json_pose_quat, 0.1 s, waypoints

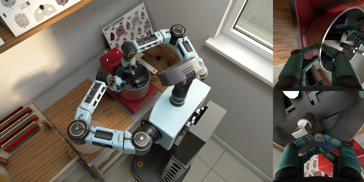R 470 -140 221, 14 -12 -98, 63 77 0, 21, tips 18 -18 130, 19 19 130, -19 8 127, -19 -8 127. L 420 -11 212, -3 -46 -88, -7 -88 47, 0, tips 19 7 131, 19 -6 130, -19 -7 130, -19 7 130. Base. Camera -90 482 1311, 32 -41 -85, -78 -63 1
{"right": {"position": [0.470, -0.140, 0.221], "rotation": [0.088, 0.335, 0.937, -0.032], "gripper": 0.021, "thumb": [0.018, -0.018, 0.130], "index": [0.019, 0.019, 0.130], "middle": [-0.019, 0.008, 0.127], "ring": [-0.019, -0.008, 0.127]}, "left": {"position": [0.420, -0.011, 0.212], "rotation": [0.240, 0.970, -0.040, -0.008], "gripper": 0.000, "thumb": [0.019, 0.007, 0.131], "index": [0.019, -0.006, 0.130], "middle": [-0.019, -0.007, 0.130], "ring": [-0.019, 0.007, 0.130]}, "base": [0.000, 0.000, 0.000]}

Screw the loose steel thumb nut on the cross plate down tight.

{"right": {"position": [0.471, -0.134, 0.222], "rotation": [0.088, 0.338, 0.937, -0.033], "gripper": 0.006, "thumb": [0.018, -0.012, 0.128], "index": [0.019, 0.007, 0.127], "middle": [-0.019, 0.007, 0.127], "ring": [-0.019, -0.007, 0.127]}, "left": {"position": [0.419, -0.010, 0.214], "rotation": [0.241, 0.969, -0.045, -0.008], "thumb": [0.019, -0.013, 0.119], "index": [0.018, 0.019, 0.114], "middle": [-0.020, 0.018, 0.116], "ring": [-0.019, -0.025, 0.106]}}
